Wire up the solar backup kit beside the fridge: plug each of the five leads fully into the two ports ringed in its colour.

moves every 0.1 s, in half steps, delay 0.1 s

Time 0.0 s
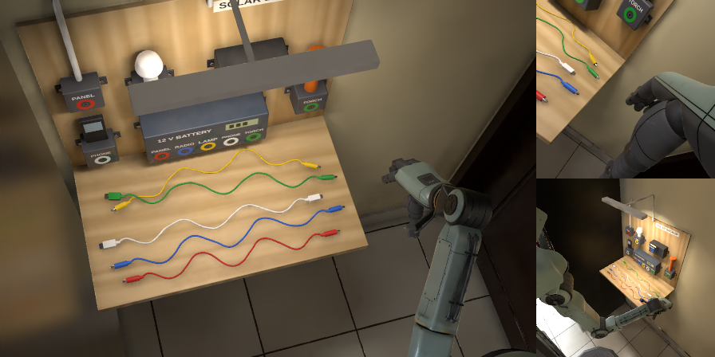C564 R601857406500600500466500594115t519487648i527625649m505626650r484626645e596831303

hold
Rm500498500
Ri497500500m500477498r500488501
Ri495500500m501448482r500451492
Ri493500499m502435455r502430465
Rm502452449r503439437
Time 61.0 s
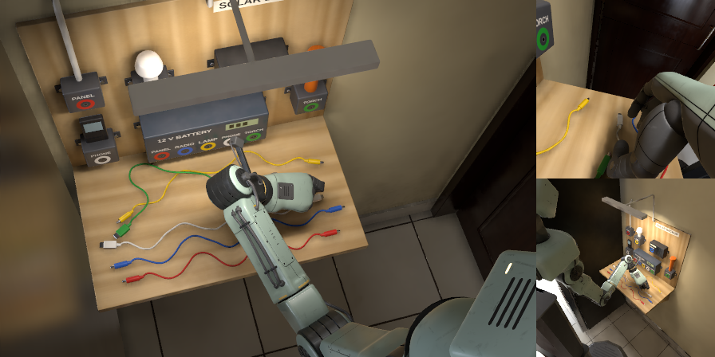C564 R539859413505595531600495500026t522525629i522588630m508553589r486548579e552821320

hold
R502502500498498500500t500502500i500498500
R502504502494486496500t500506500i501495500
R500506504489474493500t500509500i501492500
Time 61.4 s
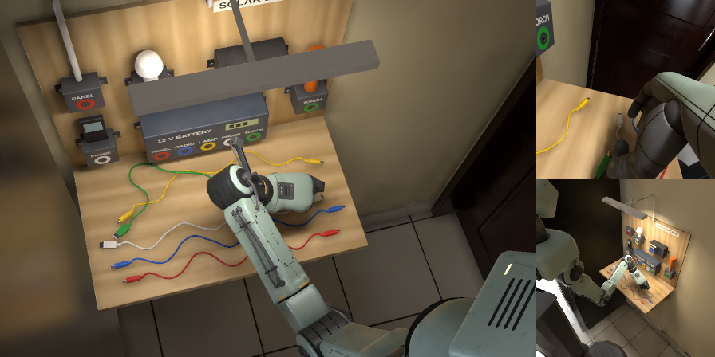C564 R539859413504595529600494505023t522527629i522586630m508553589r486548579e553821320

R500506506487464493500t500504500i501495500
R500506506485458493500i500495500
R500508504485456491500i500496500
R498508506485456491500t500501499
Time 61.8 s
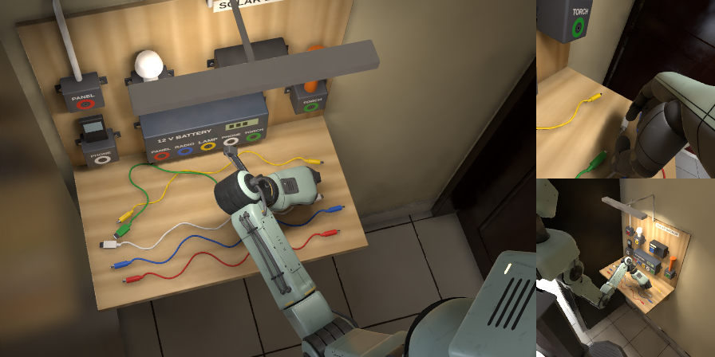C564 R539861414503598520593490536016t522531629i523579630m508553589r486548579e556823317

R496510506485456489500t500503500
R496508504485456489500t500500499
R498508502487456489500t500503499i501496499m500499499r500501499
R498508502487456491500t500501500i500499500m500500501r500500501
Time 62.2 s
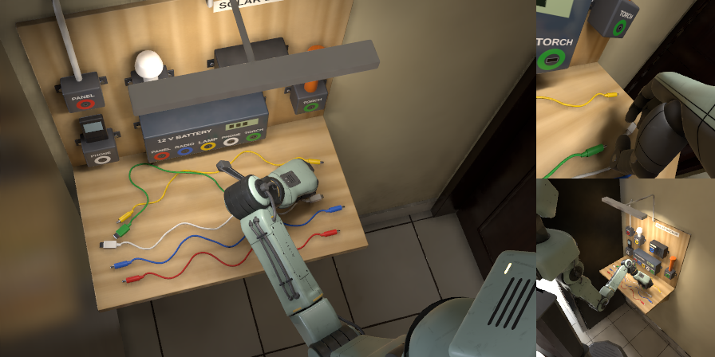C564 R538862415506599510577489563013t522533628i523577630m508553589r486548579e558824315

R496508502487454489500i500499500m500500501r500500501
R496508502489454489500t500501501i500502501
R496508500491456489500
R496508500491456489500i500501500
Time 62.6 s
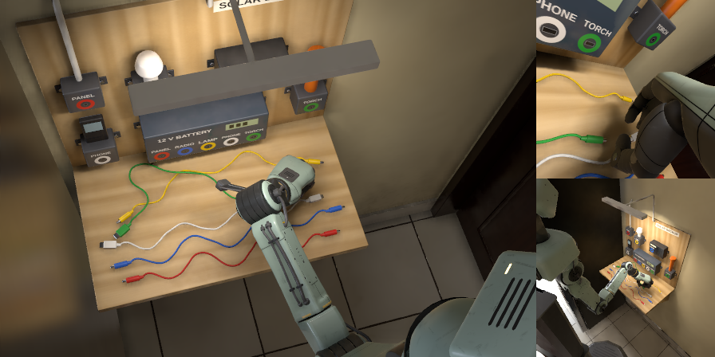C564 R538865415513599503546491589011t522535629i524577631m508553590r486548580e562825310

R496508500491458489500
R496508500493462490500
R498506500493470492500
R498502500496478494500
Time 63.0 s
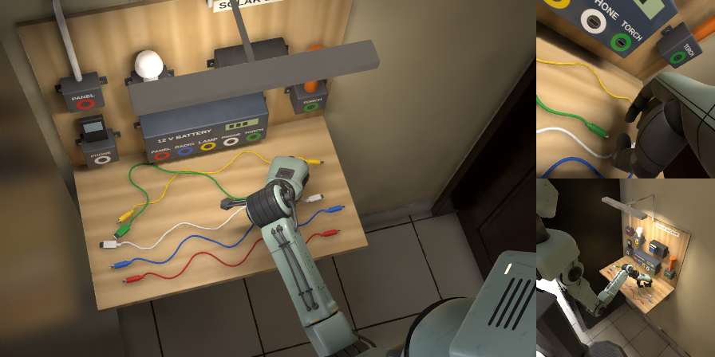C564 R537866415520598502520494598010t522535629i524577630m508553590r486548580e563826308

R498500500498488498500
R500500498500496500500
hold
R500500500
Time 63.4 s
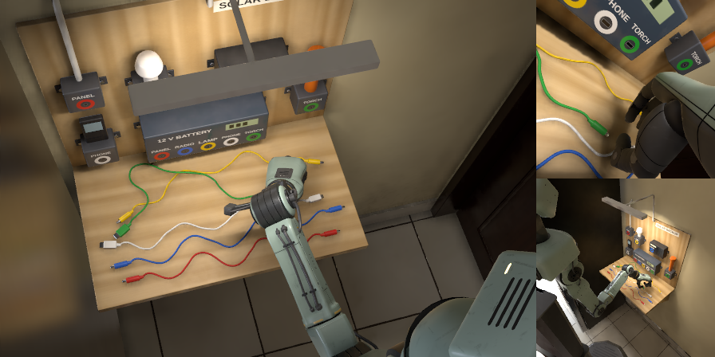C564 R537866415521598503511495599010t522535629i524577630m508553590r486548580e564826307

R498502500
R492510503
R484518503
R480524501
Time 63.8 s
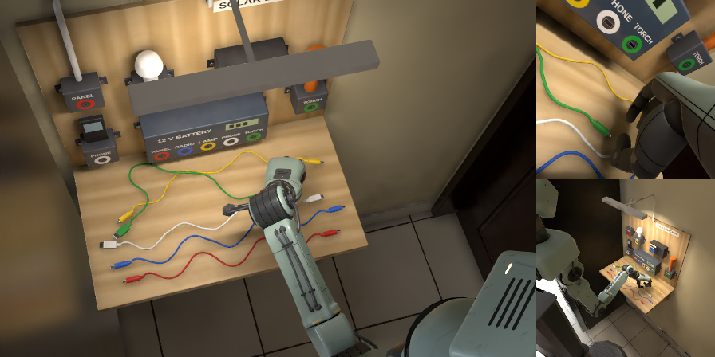C564 R536868415521598503512495599010t522535629i524577630m508553590r486548580e564826308

R478530502
R482532503
R490530503
R496524500
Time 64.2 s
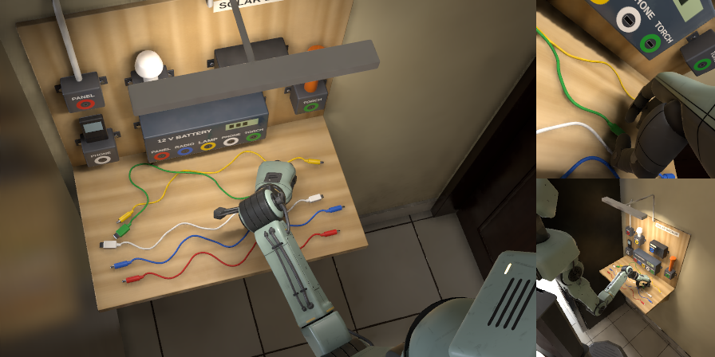C564 R532874416522598502512495599010t522535629i524577630m508553590r486548580e562826309

R498514498
R500506498
hold
Rt500501500i500498500
Rt500505500i500495500
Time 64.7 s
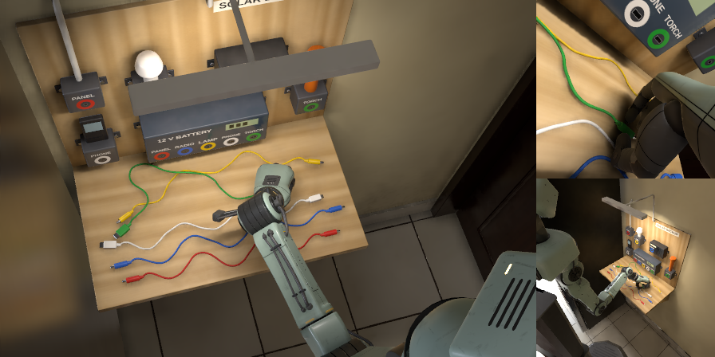C564 R532877416521598503512495599010t522536629i524577630m508553590r486548580e562826309

hold
Ri501495500
Ri501495500
Ri501495500
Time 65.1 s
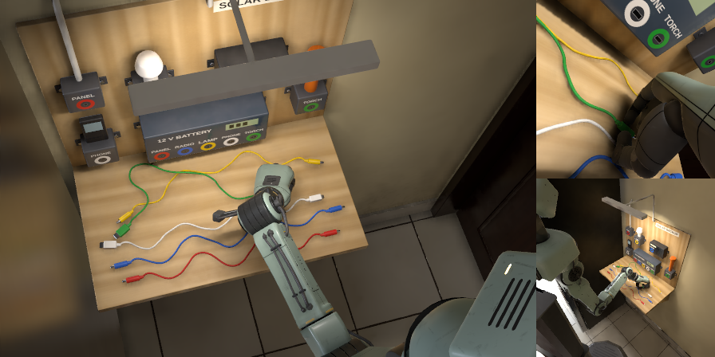C564 R532877416521598502512495599003t522540629i524571631m508553590r486548580e562826309

Rt500502500i500495500
Rt500504500i500495500
Rt500502499i500498499
Rt501506497i501494497m500500497r500501497
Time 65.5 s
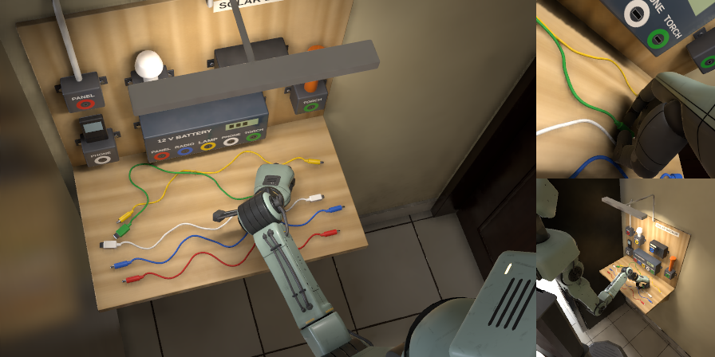C564 R532877416521598503512495599000t522541629i525567631m508553590r486548580e562826309

Rt501510495i502490495m500499496r500500496
Rt501511495i502489495
Rm500500496r500500497
R500496500m500500496r500500497
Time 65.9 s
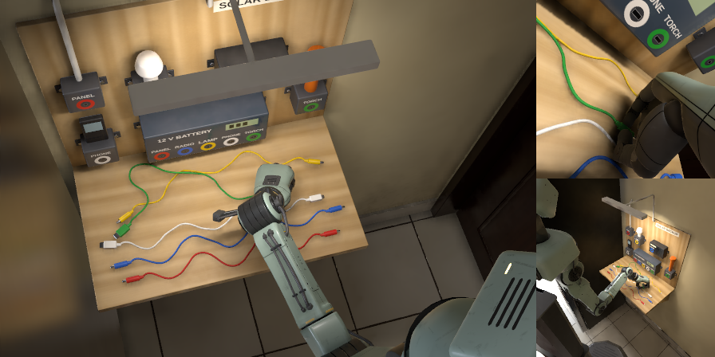C564 R532877416521598503512495599000t522542629i525566631m508552586r486548577e562826309

R500490500i502490494m500500496r500500497
R500480500t501508497i501493496m500500496r500501497
R500474500t501505498i501495497m500500496r500501497
R500466500m500500496r500501497
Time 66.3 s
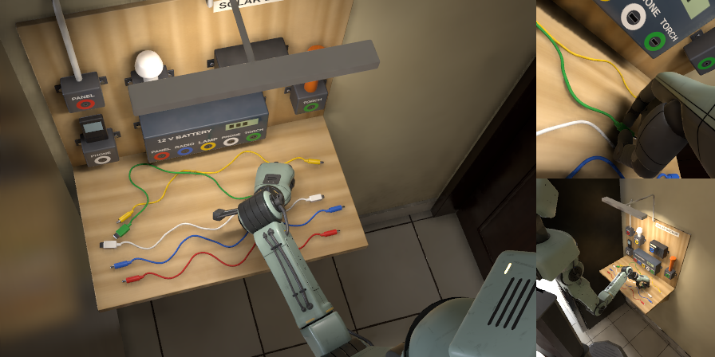C564 R532875416521598503512495599000t522542629i525566631m508552582r486549573e562826309

R500464500m500500497r500501497
R500478500i501495497m500501497r500501497
R500494500
Rm500501498r500501498
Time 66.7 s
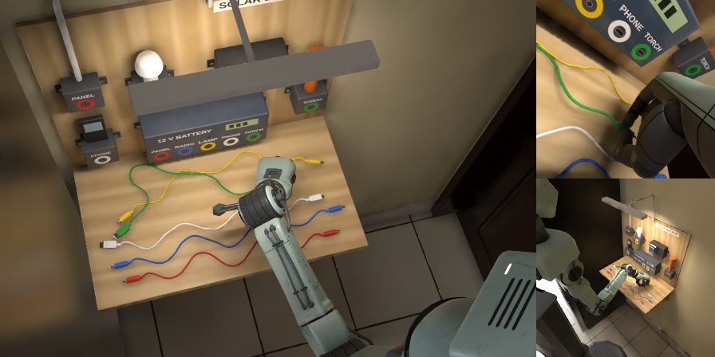C564 R532868416521598503512495599000t522542629i525566631m508553577r486550569e562825310

hold
R500500502500498500500
R502500506498486500500
R503502508494472498500
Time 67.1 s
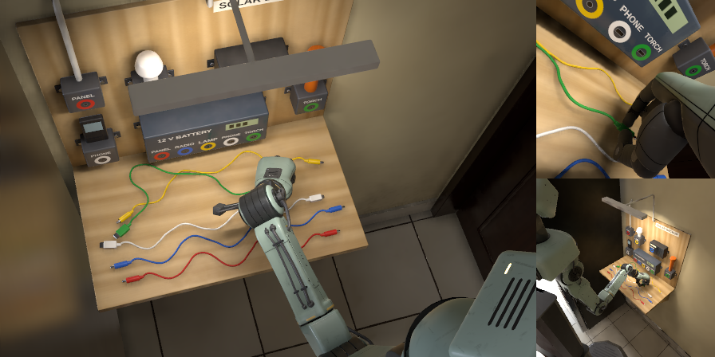C564 R532868416521598503509495599000t522542629i525566631m508554575r486551567e562825310

R505504510490462499500
R507506512490458499500t501507497i502494496
R507504514492456499500t501508496i502493495
R507504512492456499500t501509496i501492495
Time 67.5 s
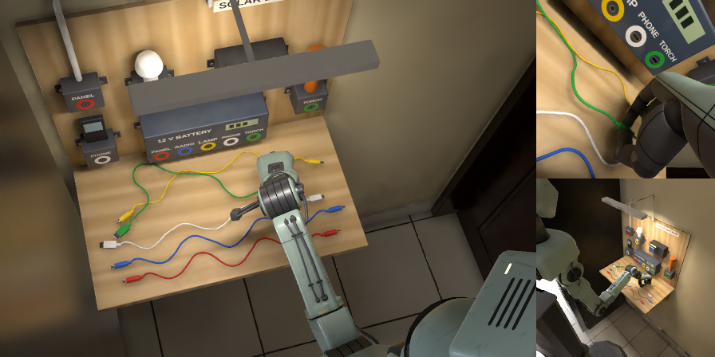C564 R533869419522598503475503597000t522542629i526566631m508554575r486551567e564825311

R507502512494458500500t501510496i501491495
R507502512496458502500t501510495i501490494
R507502512498456504500
R507502510498456504500
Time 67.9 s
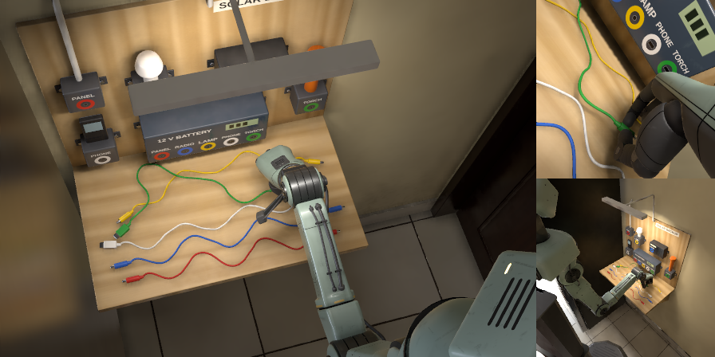C564 R534870421520598505448506585000t522542629i525567631m508554575r486551567e566825313

R509502507498456504500
R509504507498456504500
R511504507498454502500
R510504505498454502500
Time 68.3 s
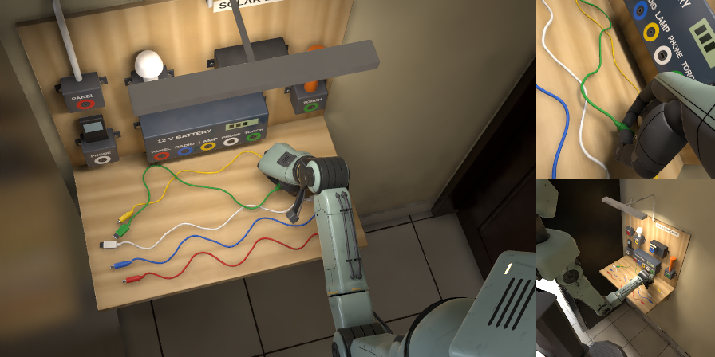C564 R535871423515598511422505563000t522542629i525567631m508554575r486551567e568824318

R512502505498452504500
R513500507500450504500
R513498507504450506500
R512500505505452508500
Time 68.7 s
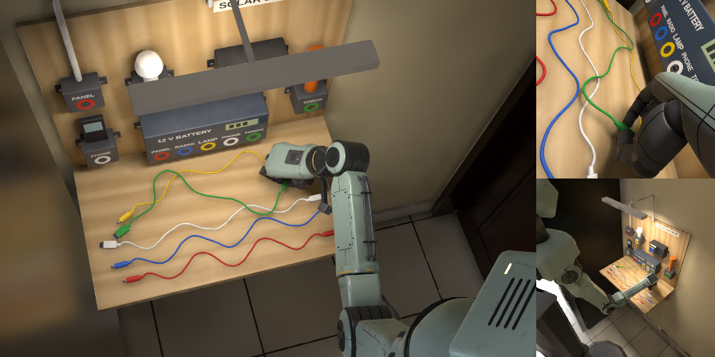C564 R538871425507599516404502529000t522542629i525567631m508554575r486551567e570821326

R512506505505458510500
R508516505507468510500
R504526504504482506500
R502528500t501508497i502492496
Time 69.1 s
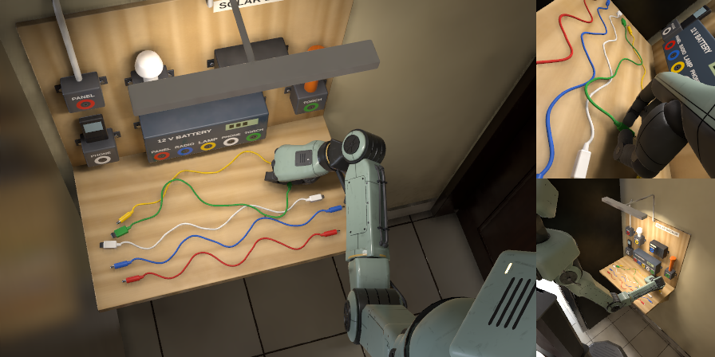C564 R540873426495598521400495501000t522542629i525567631m508554575r486551567e573818333

R500518500t500503499i500497499
R500506500t500499500i500501500
hold
Rt500499500
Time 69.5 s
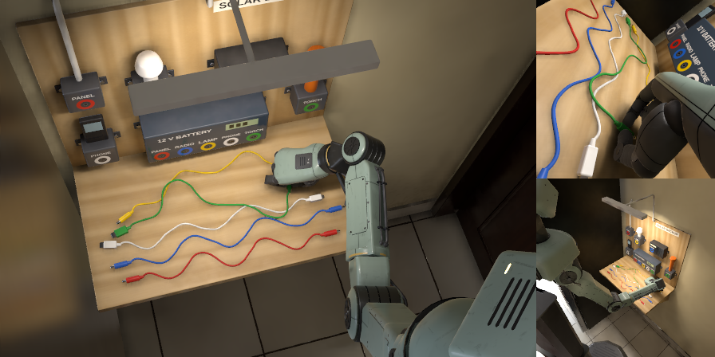C564 R540877426495598521400495500001t522541629i524568631m508554575r486551567e573818334

Rt500499500i500501500
R500500498500498500500t500497500i499503500
Rt500493500i499509499m500499504r500499504
R500500500t500495500i499507499m500499507r500497507
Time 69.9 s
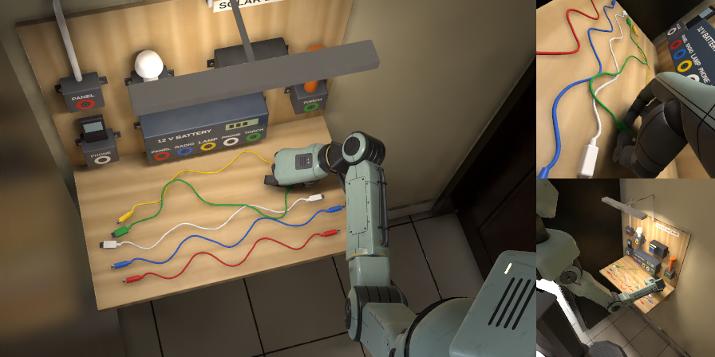C564 R540877426495598521400495499003t522539629i524570631m508554575r486551567e573818334

Rt500498500m500500507r500498509
R500498500t501500500i500502500m500500507r500499507
R500490500m500500507r500500505
R500482500m500500506r500500503
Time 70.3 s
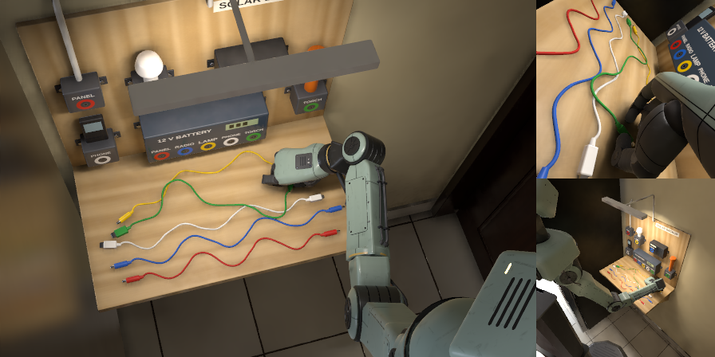C564 R540876426495598521400495499010t523536629i524577631m508552585r486549577e573818334

R500470500
R500462500r500500501
R500456500
R500456500
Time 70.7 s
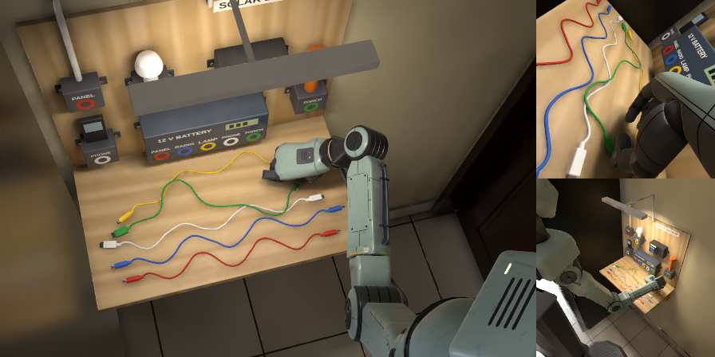C564 R540868426495598521400495499011t523535629i524577631m508553589r486549579e573818334

R500472500m500500501
hold
hold
hold
R500500502496516498500t500499500i500502500
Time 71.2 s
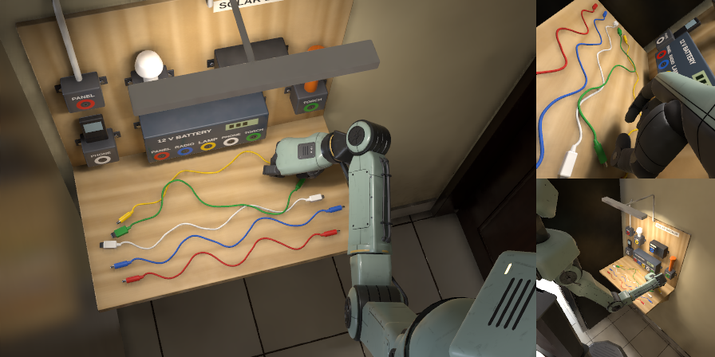C564 R540864426495598521400495499011t523535629i524577631m508553590r486549579e573818334

R502500502492534497500
R502500500490542495500
R502502500490546495500
R502502502490550495500
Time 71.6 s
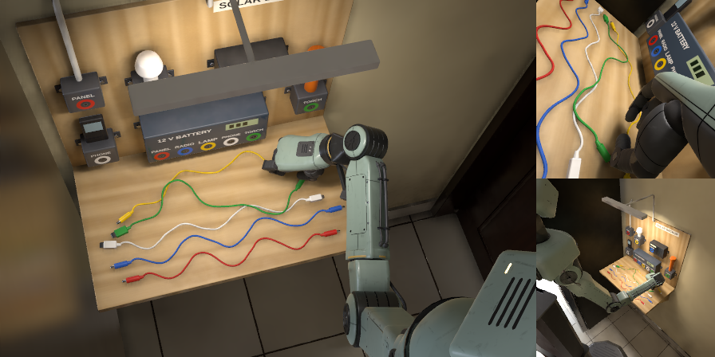C564 R540864426501599515402498520012t523535629i524579631m508553590r486549579e572819331

R504502502488550495500
R502502502490550497500
R502504502492550497500
R502504500492550497500
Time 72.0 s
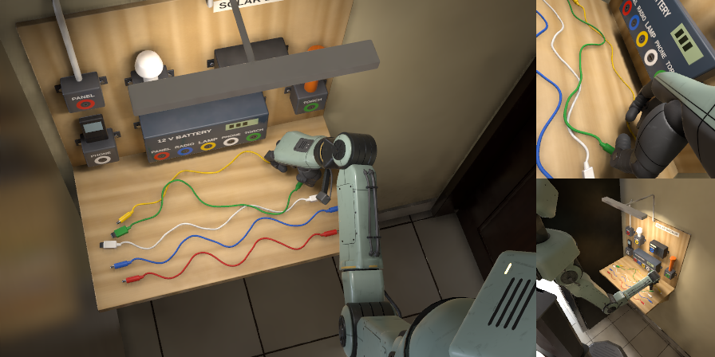C564 R541865426508600504417504556012t523535629i524579631m508553590r486549579e571821327

R504502502492550499500
R504502502494550498500
R502504502494550498500
R502504502496550500500
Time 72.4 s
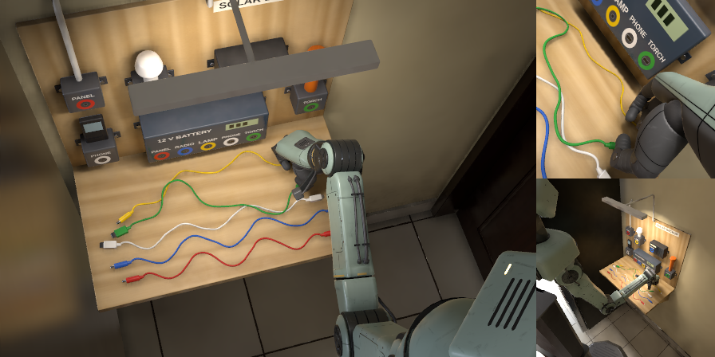C564 R542866426509599494445510583012t523535629i524579631m508553590r486549579e569822324

R502502502498550500500
R502502500498548500500
R502502500498548500500
R502504500500550500500
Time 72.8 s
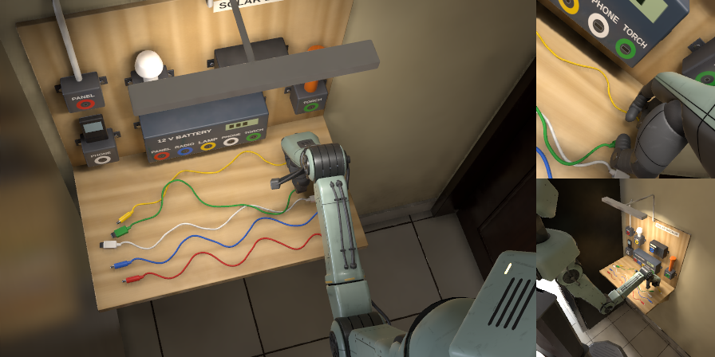C564 R543866426506599488480512597012t523535629i524579631m508553590r486549579e567823322

R504504498500550500500
R502502496502550502500
R502500496504550502500
R504502494504550500500
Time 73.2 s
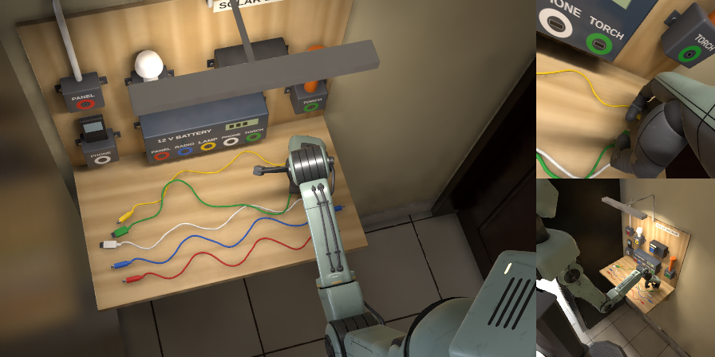C564 R543867426499599488524512596012t523535629i524579631m508553590r486549579e564823321

R504502494504550502500
R504502494506550502500
R504502494508550499500
R503502492508550499500
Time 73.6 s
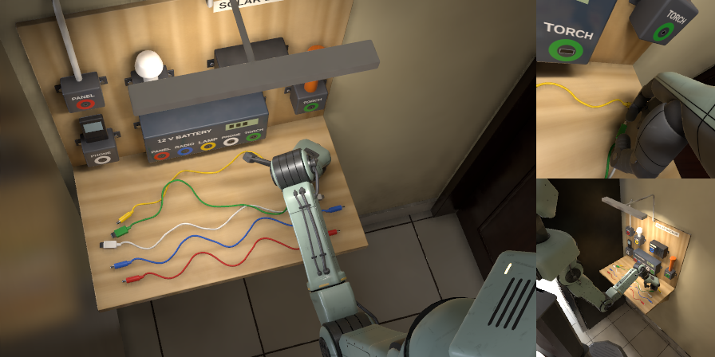C564 R544868425494600494559508580012t523535629i524579631m508553590r486549579e561822321

R503500492510550501500
R505500492512550501500
R503500490512550499500
R503500490514550499500
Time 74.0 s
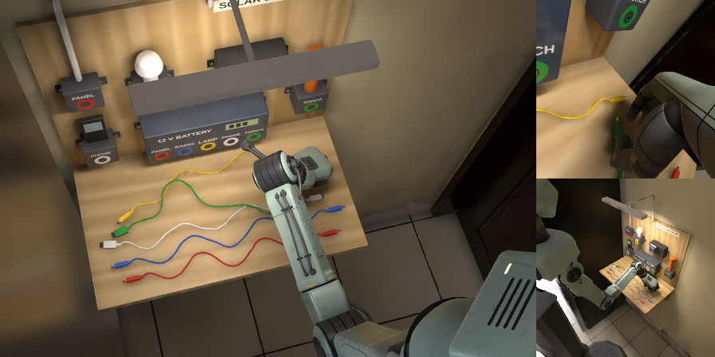C564 R545868423493600504583504556012t523535629i524579631m508553590r486549579e559822322

R501500490514550499500
R501498490516548497500
R501498490516548497500
R499498490516546497500
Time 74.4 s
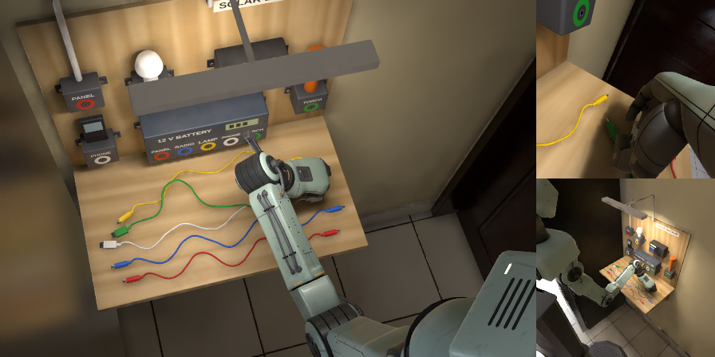C564 R546867421499598519599497516012t523535629i524579631m508553590r486549579e555820325

R497496490516540497500
R499498492512534497500
R500498494508526497500
R498500496504512500500
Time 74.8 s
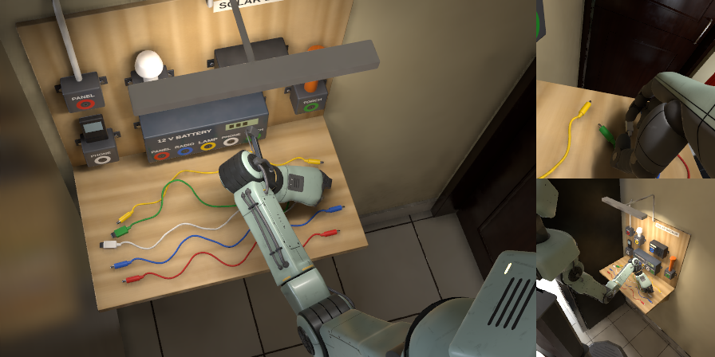C564 R546867420508596528599495489012t523535629i524579631m508553590r486549579e552818328

R498500498502502500500
R500500500500500500500
hold
R500500502
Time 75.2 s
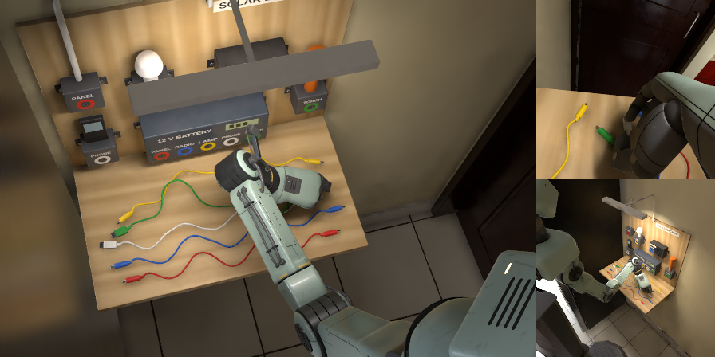C564 R546867419510595530598495483012t523535629i524579631m508553590r486549579e551818329

R501508508
R503518516
R503526520
R503530520500502500500
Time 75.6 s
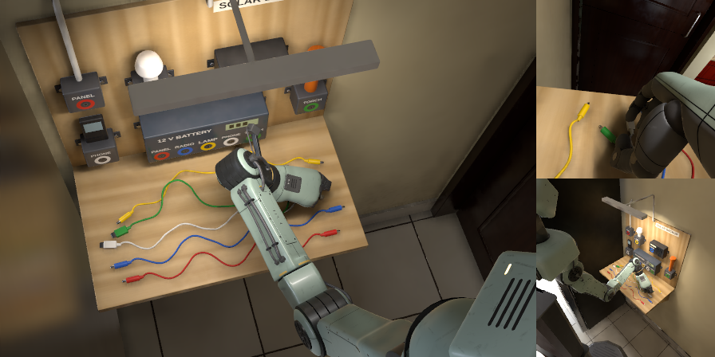C564 R546869421510595529598495483012t523535629i524579631m508553590r486549579e551817330

R503532516
R501528510
R500522504
R500514500
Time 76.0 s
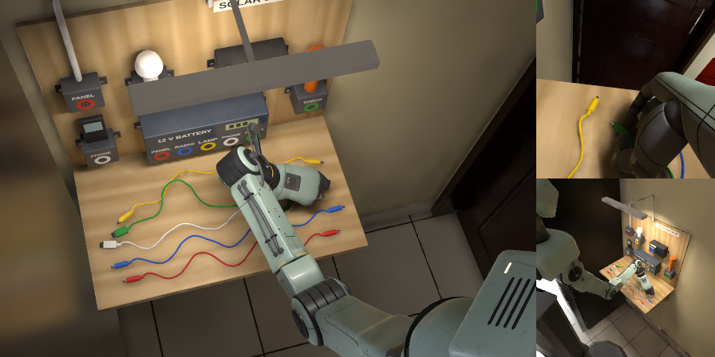C564 R547876425510595529598495482012t523535629i524579631m508553590r486549579e549815334

R502506500
hold
R500502500t499499500
Rt499502500i500498500
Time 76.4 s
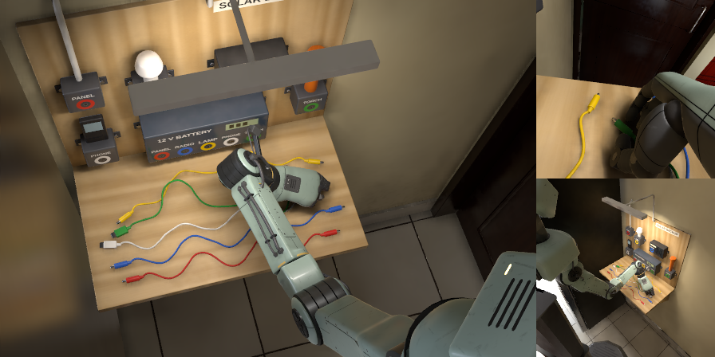C564 R547877425510595529598495482012t523535629i524579631m508553590r486549579e550815334

Rt499505500i500495500
Ri500495500
Rt500503500i501495500
Ri501495500
Ri501495500
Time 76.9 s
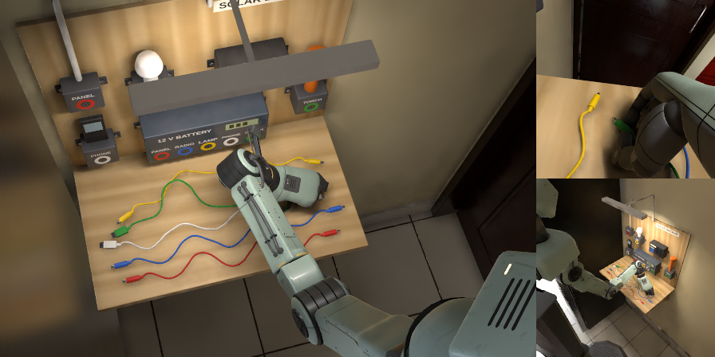C564 R547877425510595529598495482005t522539628i524574631m508553590r486549579e549815334

Rt500501501i500495500
Rt500502501i500495500
Rt500500501i499500500
Rt500503498i501497498m500500499r500500499
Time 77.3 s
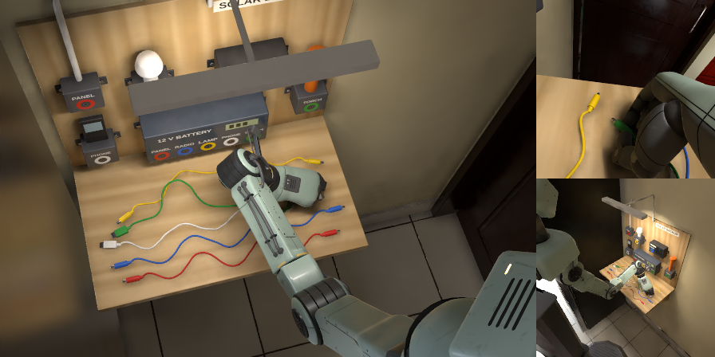C564 R547877425510595529598495482002t522539629i524568631m508553590r486549579e549815334

Rt500507496i501494496m500499496r500500496
Rt501509495i502491495
Rm500500496r500500496
R500492500t501506499i501494498m500500496r500500497
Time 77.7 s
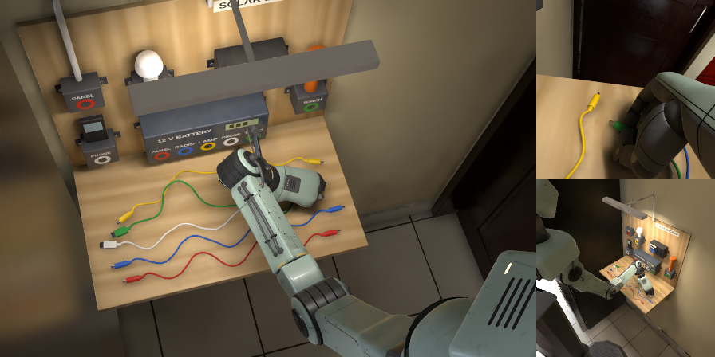C564 R547878425510595529598495482000t522542627i525566630m508552587r486549576e550815334

R500486500t501503500i500497499m500500496r500500497
R500480500m500500496r500501497
R500476500m500500496r500501497
R500468500t501505498i501495498m500500496r500501497
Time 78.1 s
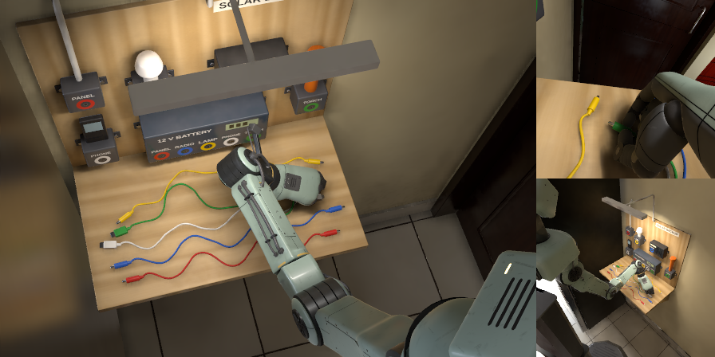C564 R547874425510595529598495482000t522542628i525566630m508552581r486549572e550815334

R500466500
R500478500m500501497r500501497
R500492500
hold
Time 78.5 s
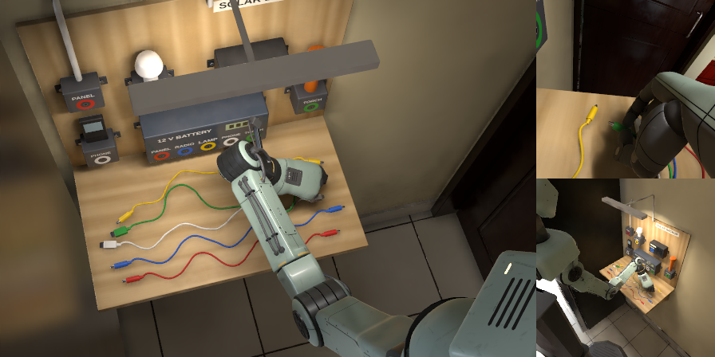C564 R547868425510595529598495482000t522542628i525566631m508553577r486550569e550815334

hold
R506488506497498512500
R511474509494496528500
R513480513495494540500m500501499r500501500
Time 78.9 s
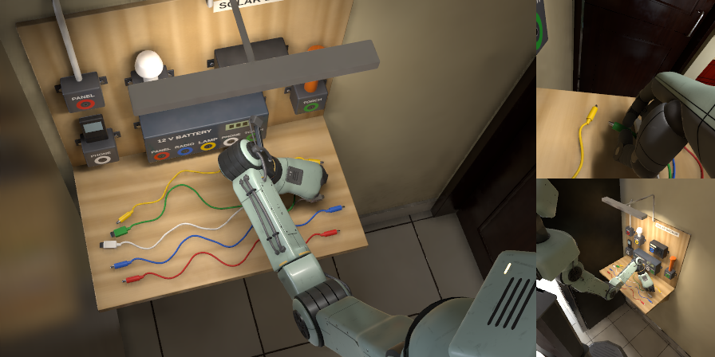C564 R547867426503596528599501483000t522542628i525566631m508553576r486551568e553816334

R515492517495492548500
R515492517494490551500
R513488513494490551500t501506498i501494497
R513484511496490550500t501507497i501493496
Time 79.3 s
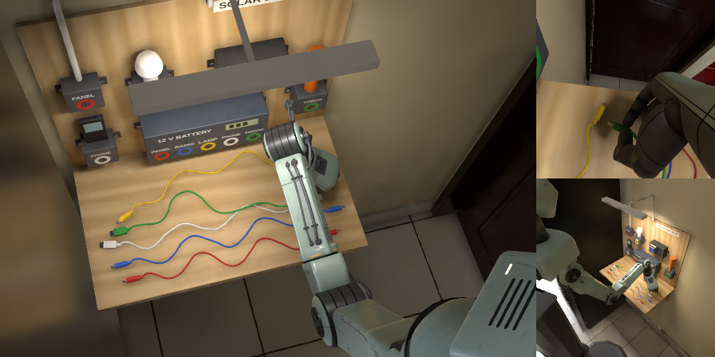C564 R548864429472593524594532488000t522542628i525566631m508554576r486552568e560817334

R515480509496488550500t501508497i501492496
R515476511496488550500t502509496i502491495
R515472513496488552500t502510496i502490495
R515470511498488552500t502510495
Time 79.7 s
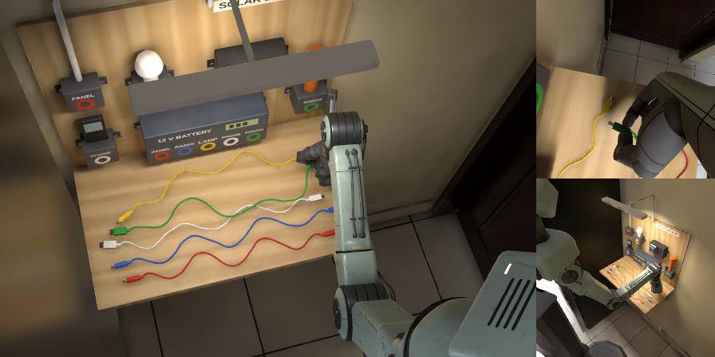C564 R550858431433572516572569494000t522542628i525566631m508554576r486552568e572817337

R515470507498488550500
R514470501498488550500t501509496i501492495
R516468497498490552500t502510495i502491494
R516468499500490550500
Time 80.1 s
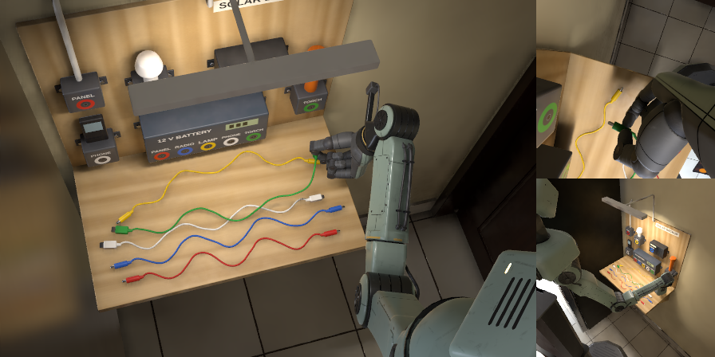C564 R552851432411545509545589498000t522542628i525566631m508554576r486552568e579815339

R515468507501492544500
R506474522500494532500
R498484532499498518500t501509496i501492495
R498492522501500508500t501506498i500495497r500500499
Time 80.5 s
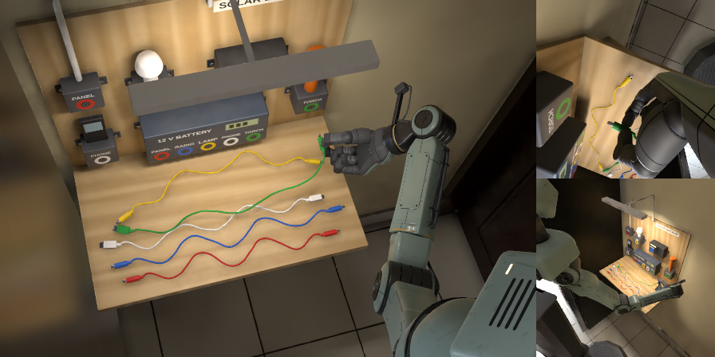C564 R554842435401512503512599500000t523542628i526566631m508554576r486552568e587810346

Rt501504498i500496498
hold
hold
hold
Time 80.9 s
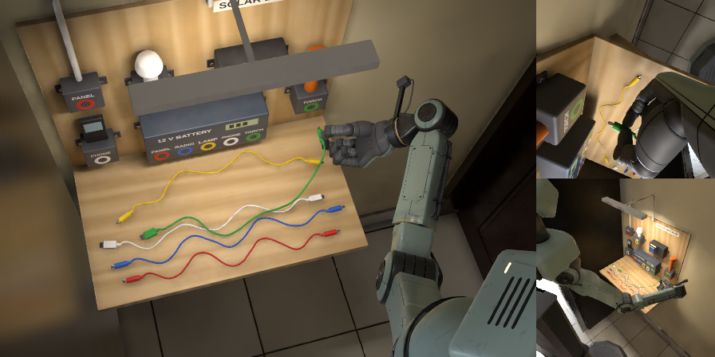C564 R554841436401510503510599500000t522542628i525566631m508554576r486552567e587809347

hold
hold
hold
R495500514
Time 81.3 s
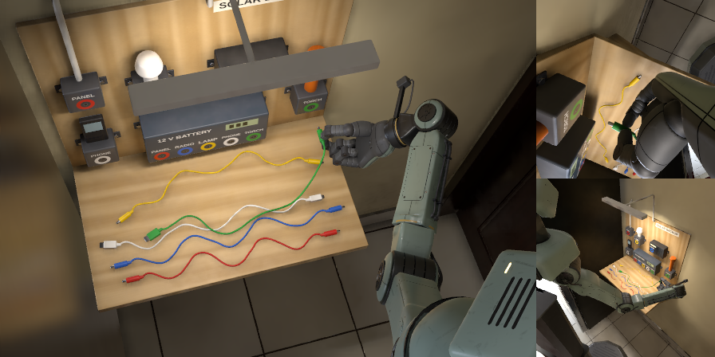C564 R554842437401510503510599500000t522542628i525566631m508554576r486552567e587810347

R490500529
R489500537t501505498i501495497r500500501
R489500539
R490498533
